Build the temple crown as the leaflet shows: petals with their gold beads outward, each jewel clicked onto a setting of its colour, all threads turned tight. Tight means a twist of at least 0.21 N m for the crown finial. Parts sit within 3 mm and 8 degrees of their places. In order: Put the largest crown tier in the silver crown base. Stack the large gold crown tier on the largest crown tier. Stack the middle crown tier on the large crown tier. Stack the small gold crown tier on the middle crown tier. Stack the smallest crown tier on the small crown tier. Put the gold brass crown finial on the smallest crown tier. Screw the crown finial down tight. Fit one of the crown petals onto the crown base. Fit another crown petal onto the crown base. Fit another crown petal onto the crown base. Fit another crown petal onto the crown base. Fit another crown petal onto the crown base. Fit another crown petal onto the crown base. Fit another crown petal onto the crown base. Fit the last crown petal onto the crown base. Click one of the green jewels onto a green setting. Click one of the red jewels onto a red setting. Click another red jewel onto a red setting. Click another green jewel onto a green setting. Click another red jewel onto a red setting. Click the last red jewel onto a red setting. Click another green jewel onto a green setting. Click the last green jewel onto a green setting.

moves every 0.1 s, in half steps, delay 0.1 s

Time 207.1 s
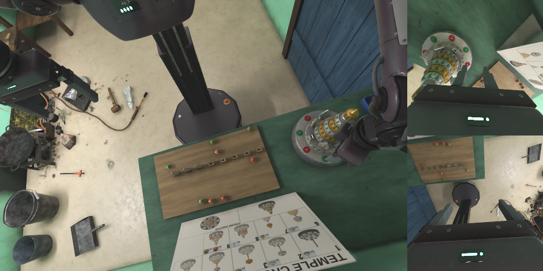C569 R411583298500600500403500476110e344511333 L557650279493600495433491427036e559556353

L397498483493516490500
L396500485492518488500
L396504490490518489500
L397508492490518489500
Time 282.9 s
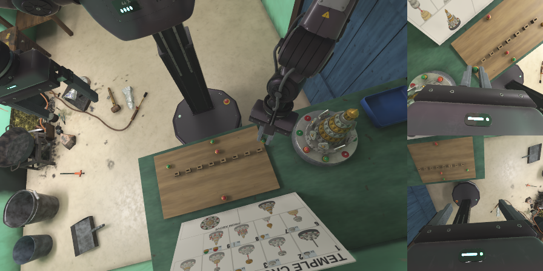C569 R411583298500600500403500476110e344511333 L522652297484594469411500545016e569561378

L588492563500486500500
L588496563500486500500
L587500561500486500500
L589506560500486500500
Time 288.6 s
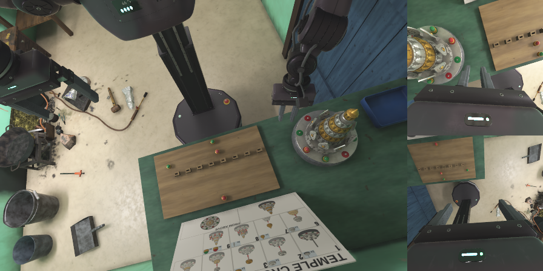C569 R411583298500600500403500476110e344511333 L533665311496594466401500512026e571565388

L414506432500496500500
L417508430500496500500
L421510428500496500500
L424512424498494501500e446514393
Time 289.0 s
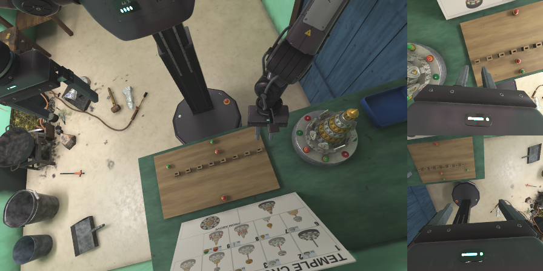C569 R411583298500600500403500476110e344511333 L514667296497594466400500509030e564568363

L426514425
L429514422500496500500
L433516420500496500500
L436520418
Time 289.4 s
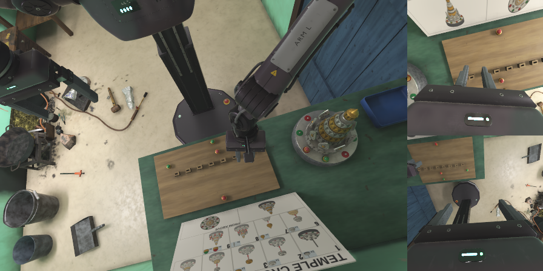C569 R410583298500600500403500476110e344511334 L499671278498594466400500505030e549572343

L441524418497498499500
L447530417497496499500
L452534419
L467538438500498500500
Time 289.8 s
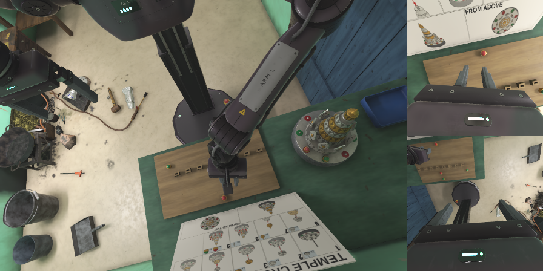C569 R410583298500600500403500476110e344511334 L486677259499594466400500503030e530578330

L481540463
L494532483
L501520497
hold
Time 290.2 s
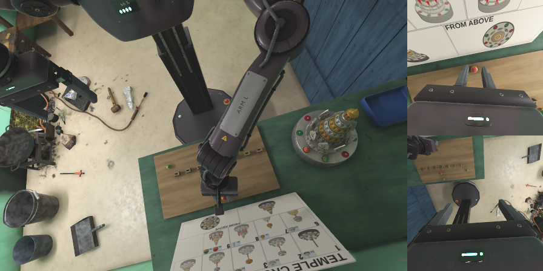C569 R410584298500600500403500476110e344511334 L481685251499594466400500502030e522583327

L504502504
hold
hold
L501498502
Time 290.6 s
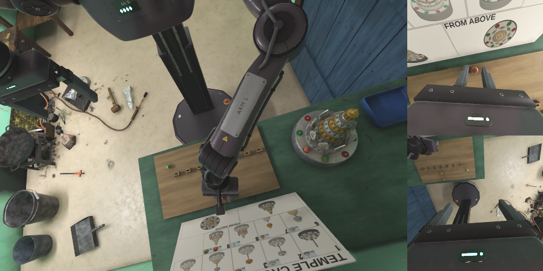C569 R410583298500600500403500476110e344511334 L482686251499594466400500502030e522583328

hold
L502498504
L504498504
hold
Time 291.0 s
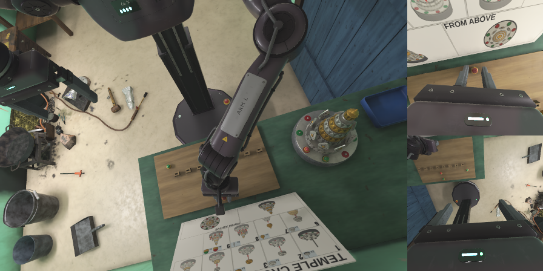C569 R410584298500600500403500476110e344511334 L482686251499594466400500502030e522583328

hold
hold
L501510506
L502520508
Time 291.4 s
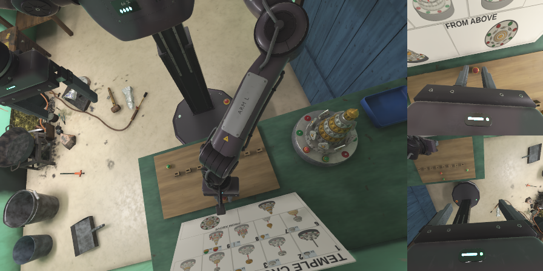C569 R410584298500600500403500476110e344511334 L482687252499594466400500502030e522584328

L503520505
L504514503
hold
hold
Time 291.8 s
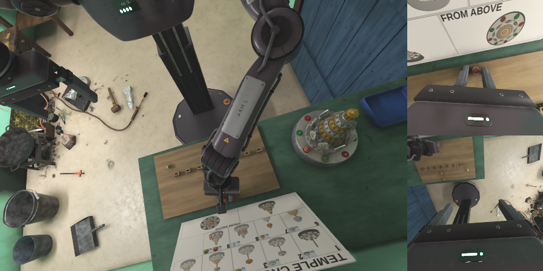C569 R410584298500600500403500476110e344511334 L482691252499594466400500502030e521586328

L501498502498500501470
hold
hold
hold
